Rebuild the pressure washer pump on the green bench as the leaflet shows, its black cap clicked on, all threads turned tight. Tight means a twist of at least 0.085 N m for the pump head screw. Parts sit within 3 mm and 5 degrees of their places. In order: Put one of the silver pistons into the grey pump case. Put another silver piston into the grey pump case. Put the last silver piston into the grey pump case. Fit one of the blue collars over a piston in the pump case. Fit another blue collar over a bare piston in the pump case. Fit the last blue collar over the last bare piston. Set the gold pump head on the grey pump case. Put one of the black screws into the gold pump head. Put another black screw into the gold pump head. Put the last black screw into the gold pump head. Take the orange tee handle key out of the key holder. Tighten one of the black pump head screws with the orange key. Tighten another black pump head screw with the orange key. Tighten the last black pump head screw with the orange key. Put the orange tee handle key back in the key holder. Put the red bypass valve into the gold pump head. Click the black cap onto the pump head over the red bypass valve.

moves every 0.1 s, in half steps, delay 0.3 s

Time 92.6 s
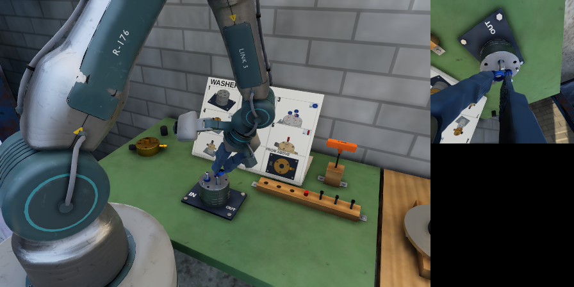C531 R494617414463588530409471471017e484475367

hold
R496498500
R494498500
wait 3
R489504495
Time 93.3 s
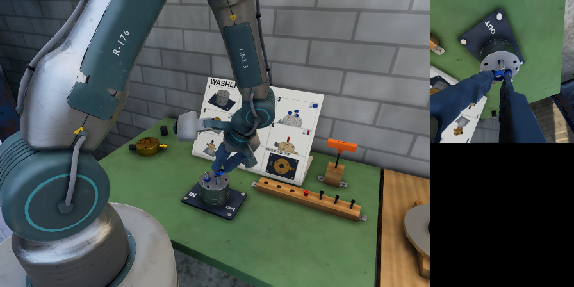C531 R493617414463588530409471471017e484475367

R483510493499500502500
R483516493
R493518497
R496522498
R498524499
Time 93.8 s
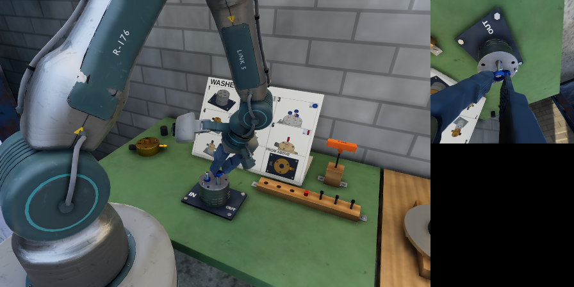C531 R492619414463588530409471471017e484476368

R498518499
R498508499
hold
hold
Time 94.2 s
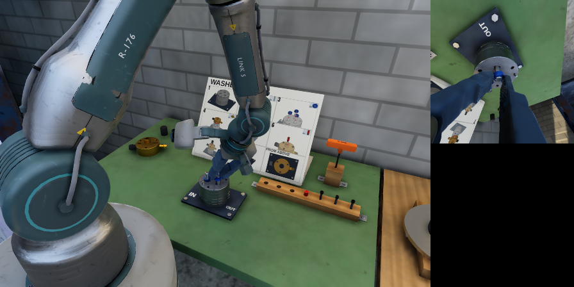C531 R491623413462588529409470471017e487479370

hold
R498498499500500500510
R498498499502500501505
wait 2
R496488498
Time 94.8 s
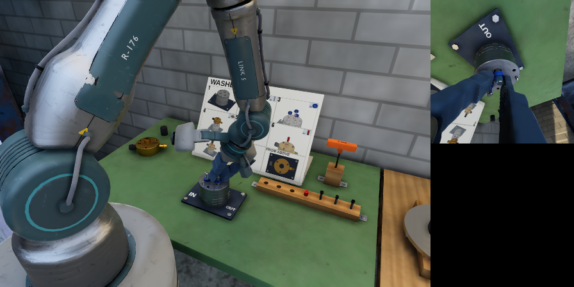C531 R491624413462588529409470471017e488479371

R496468498
R491442501499500497500
R485420509497502497500
R469418528495502496514
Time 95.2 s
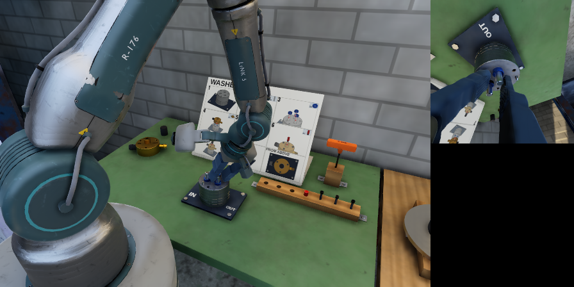C531 R491624413462587530409470471022e488479370

R448434552496502494500
R431460571495502491500
R423480580493504491500
R420494582493506491500
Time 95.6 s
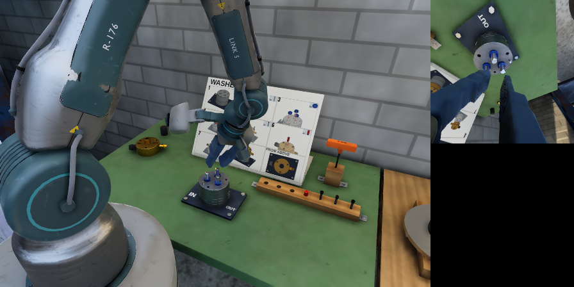C531 R489610416464589529408471473022e477470365

R420502582491506490500
R422508578490506487500
R424512579490506487500
R424514579490506487500
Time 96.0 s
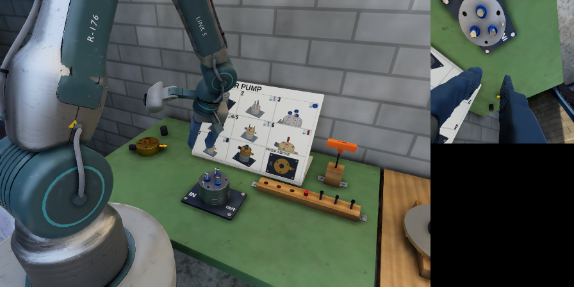C531 R475606431471592525406476477036e464467369

R424518579488508486500
R424520579488508486500
R424522577488510488500
R425522575489510489500
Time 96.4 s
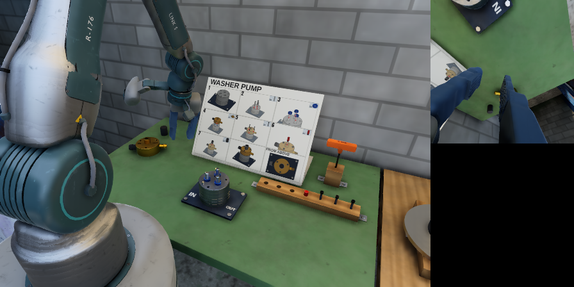C531 R459608447481596518403484482036e454470379

R427524576489508491500
R427528576490508492500
R427532576492508492500
R429536570492506492500
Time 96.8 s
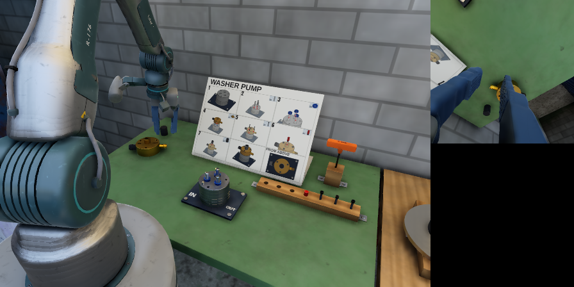C531 R444613463491599510401492489036e443478392

R436542564493504495500
R451544551495504496500
R470540531
R486526514
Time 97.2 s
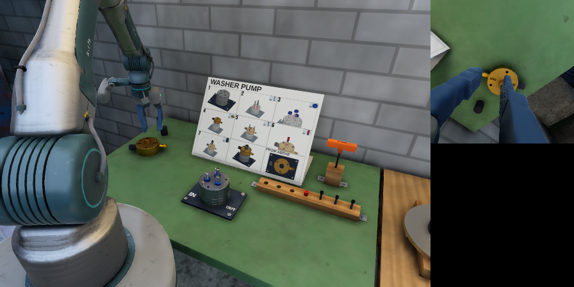C531 R429620478498600503400498494036e434490406

R497512503502500501500
hold
hold
hold
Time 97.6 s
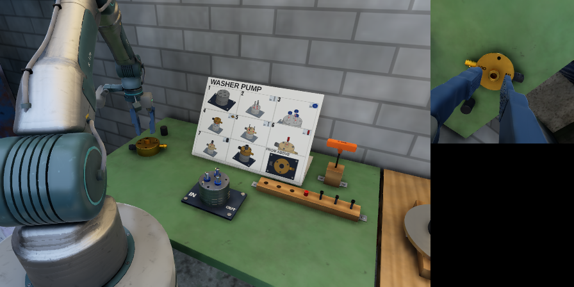C531 R422628486500600500400500496036e429501413

hold
hold
R504496495
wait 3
R503516499
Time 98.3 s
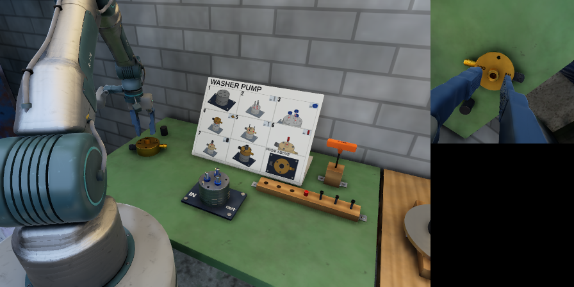C531 R422629486500600500400500496036e429501413

R504536500
R507546499
R507540499
R505522498
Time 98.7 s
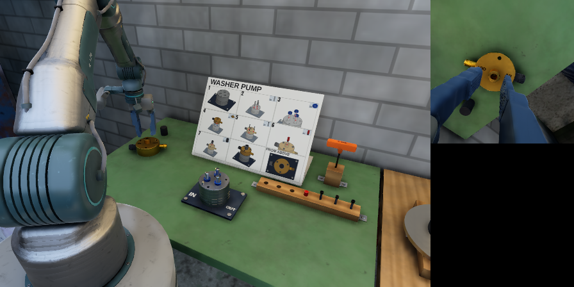C531 R422631486500600500400500496036e429502414

hold
hold
R501496498500500500464
hold
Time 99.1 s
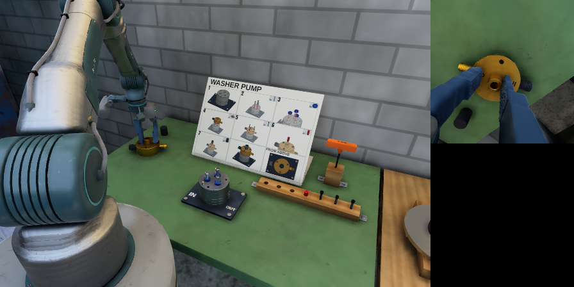C531 R424638486500600500400500496036e429507417

hold
hold
hold
hold
R502494496
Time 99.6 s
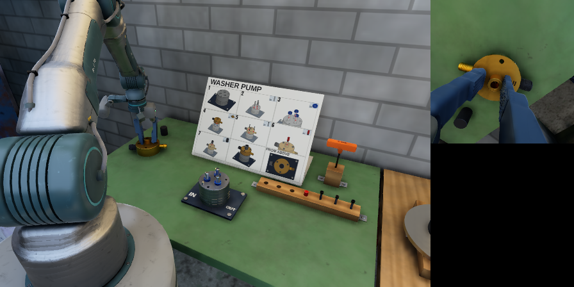C531 R424638487500600500400500496023e429507417

R502476494
R508456490501502498500
R525434476500506500500
R547422455500508500500
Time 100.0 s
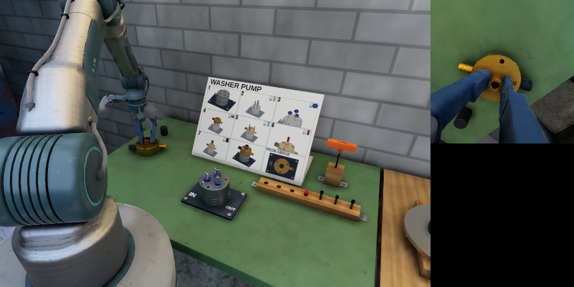C531 R424638486500600500400500496023e430507417

R565424438500512500500
R572432431500512500500
R574444427498516499500
R576446428498516499500
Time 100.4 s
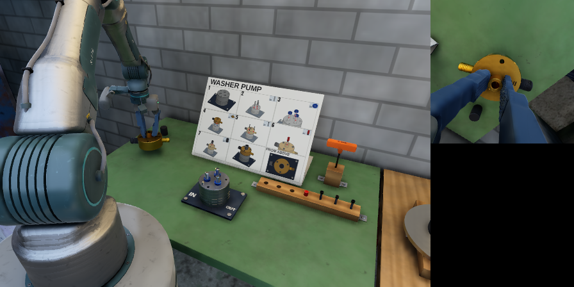C531 R430626481500600500400500500023e432498411

R578450427499518497500
R579452425501520498500
R579454425500522500500
R579456425500522500500
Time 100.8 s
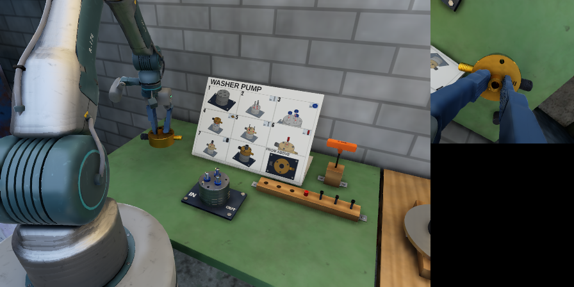C531 R444616467499600500401499511023e440485400

R582458424498522499500
R583460422498520499500
R583464422498520499500
R583468422499518497500
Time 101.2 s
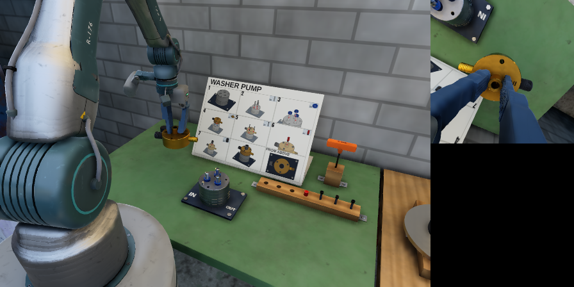C531 R460608452499600501403499526023e447475388

R583476422499516497500
R583486422499514497500
R577508426498514499500
R568528437498512499500
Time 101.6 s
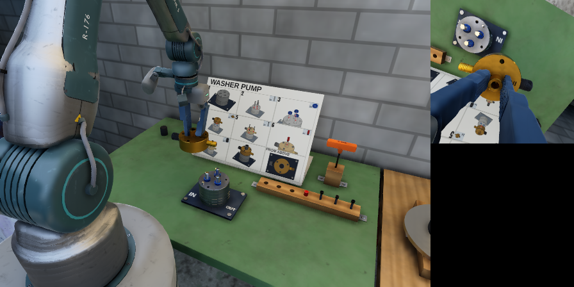C531 R476602437500600501408499538023e453468376

R543538459
R521534481499504497500
R505522493
hold
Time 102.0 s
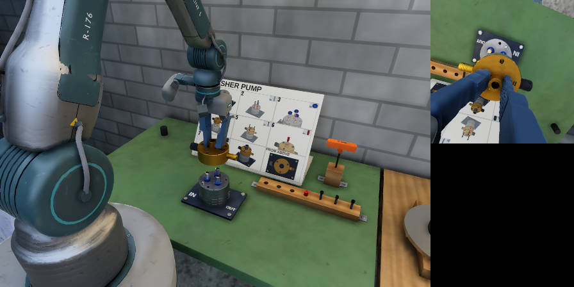C531 R491605424499600500411499546023e460466370

R499498497
hold
hold
hold
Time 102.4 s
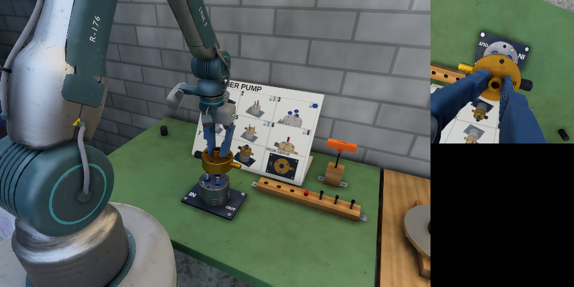C531 R492609422500600500412500547023e463468372

hold
hold
R498496499
R496496500
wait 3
R494494482
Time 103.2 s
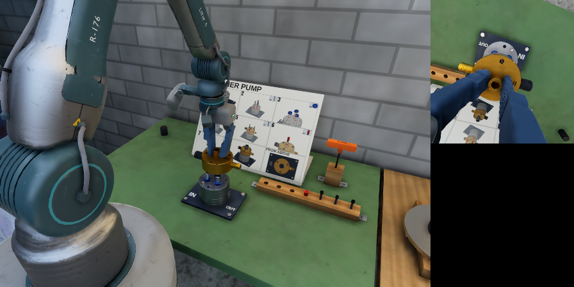C531 R492610422500600500412500547023e463469373

R487496469
R484502465
R489508476
R495514487500500500500
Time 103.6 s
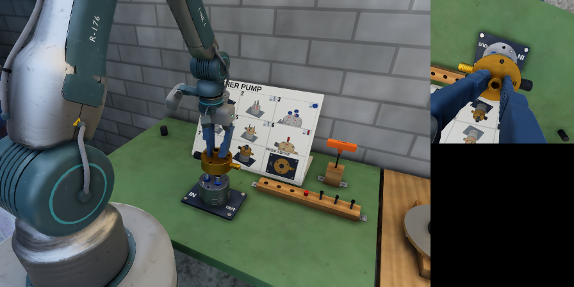C531 R491610421500600500412500547023e462468372

R498520495
R499522497
R498522499
R499520497
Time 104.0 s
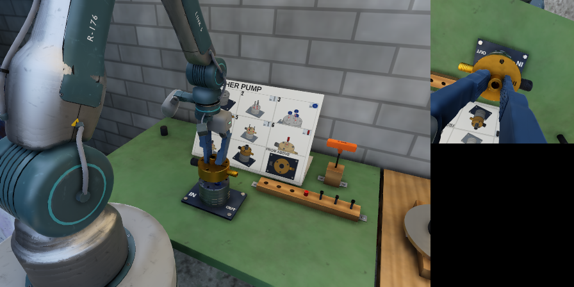C531 R489613417500600500412500547023e462468371

R499516497
R499508497
R499502497
hold
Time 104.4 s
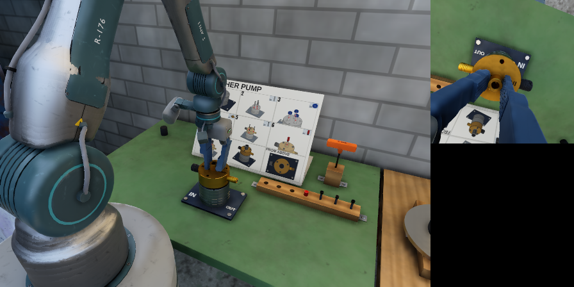C531 R489618417500600500412500547023e465470375

hold
R499496497
R499498497500500500510
R499498497500500500509
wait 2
R498494499
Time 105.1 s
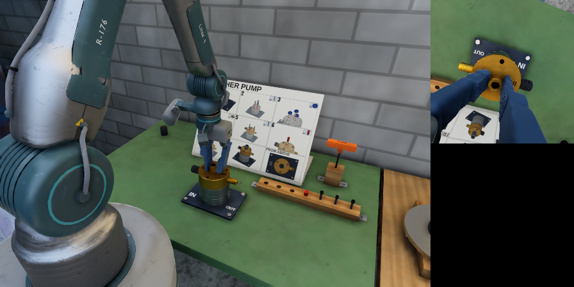C531 R489619417500600501412500547023e465471376

R496478498
R497456501
R505430498500494500500
R521418496500488500485
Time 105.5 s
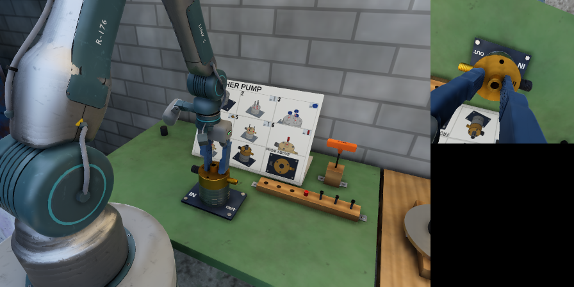C531 R489619417500600500412500547032e465471376

R556430491500482500500
R586456486500476500500
R606484486498470499500
R610502485498466499500
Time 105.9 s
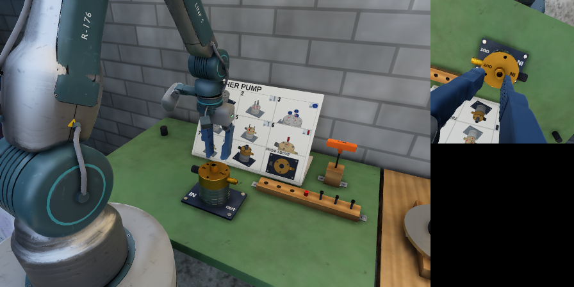C531 R492605416500600501409500542026e461466367

R604516485498462499500
R598522484499460497500
R590524486499460497500
R586524486501462498500
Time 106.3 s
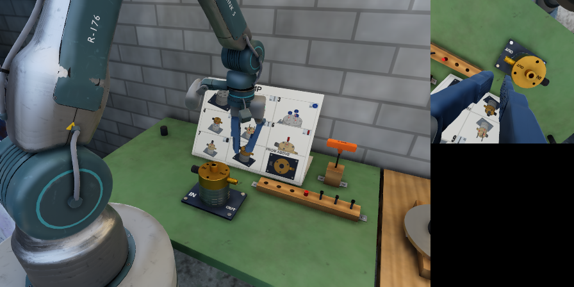C531 R513603414499600501402499522017e468467365

R583526487501462498500
R583530487499460497500
R587532489499460497500
R592536488499462497500
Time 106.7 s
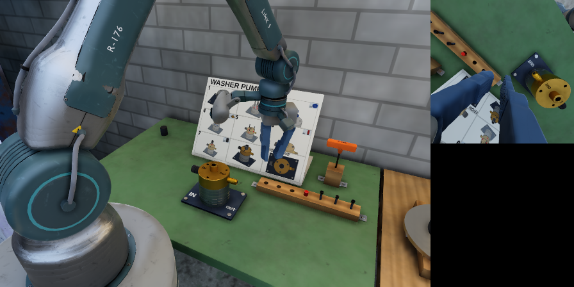C531 R531608412499600501400499495017e480473367

R595540486501464498500
R595546486501466498500
R590552488499470497500
R576556489499476497500
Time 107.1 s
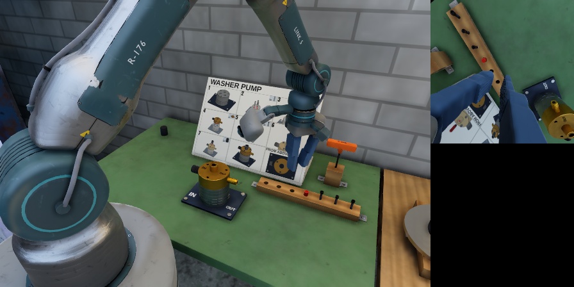C531 R549615409499600500405499468017e493482369

R551550493499484497500
R526538496502490496500
R507520499
R498508499
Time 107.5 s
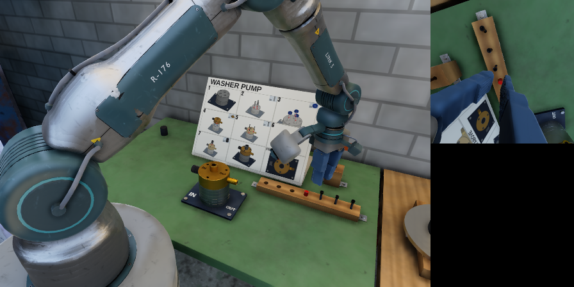C531 R567626407498600500414498449017e506495370

hold
hold
hold
hold
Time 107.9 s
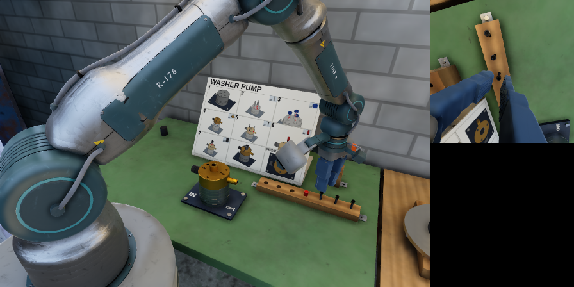C531 R569631407500600500415500447017e509499371

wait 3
R497512501
R497530501
R497540501
R498536499500498500500
R500522500
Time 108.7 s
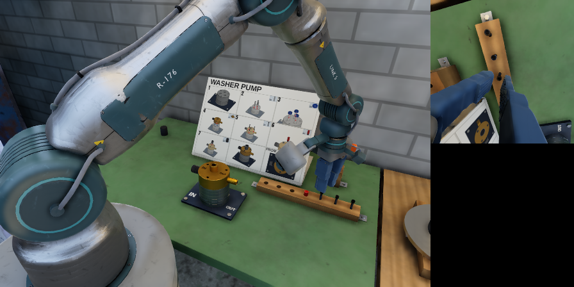C531 R569632407500600500415500447017e510500371

R498510499500500500500
hold
hold
hold
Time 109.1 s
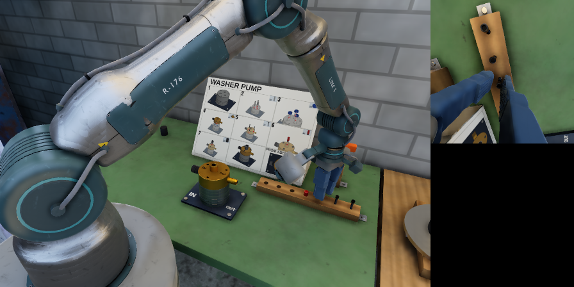C531 R569639407500600500416500446017e512505373

R498496499500500500491
hold
hold
hold
R496486498
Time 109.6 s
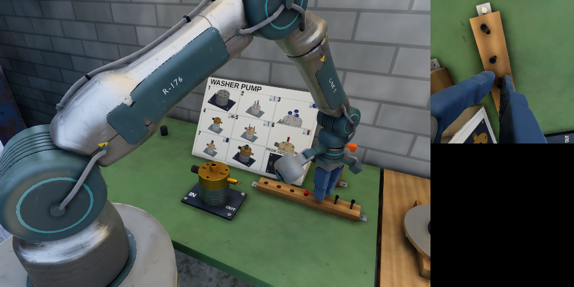C531 R569639407499600500415500447009e512505373

R496466498500500500497
R491440501
R480420502
R456416507
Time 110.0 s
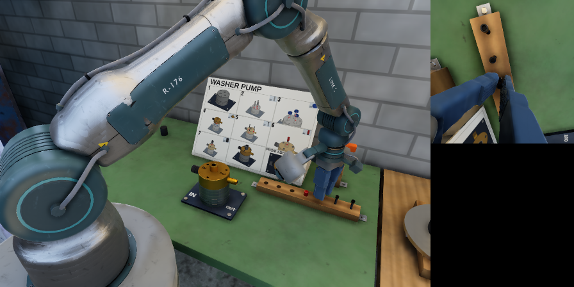C531 R569638407499600500415500447009e512505373

R426426512
R402444517
R391456522
R389464523
